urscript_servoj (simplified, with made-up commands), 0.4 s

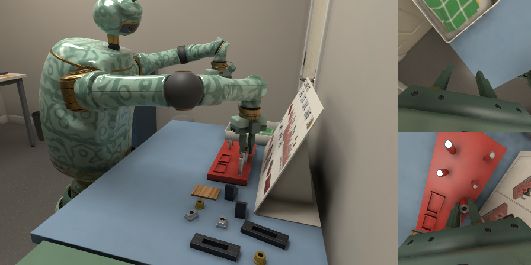R joints 114 26 -103 80 -112 98 -91, 604 -138 47, 0 0 -100, 91 41 0, 19. L joints 116 50 -86 107 142 -123 37, 514 236 144, 0 -1 -100, -90 -44 0, 55. Torso joints 184. Base. Camera 467 -986 430, -2 93 -36, 100 3 2
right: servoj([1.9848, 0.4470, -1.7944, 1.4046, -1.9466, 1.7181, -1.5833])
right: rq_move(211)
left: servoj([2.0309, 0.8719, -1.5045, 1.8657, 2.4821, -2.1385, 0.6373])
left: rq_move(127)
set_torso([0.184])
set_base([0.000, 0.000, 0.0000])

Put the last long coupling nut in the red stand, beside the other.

right: servoj([1.9827, 0.4460, -1.7943, 1.4044, -1.9476, 1.7162, -1.5814])
right: rq_move(183)
set_base([0.000, 0.000, 0.0001])
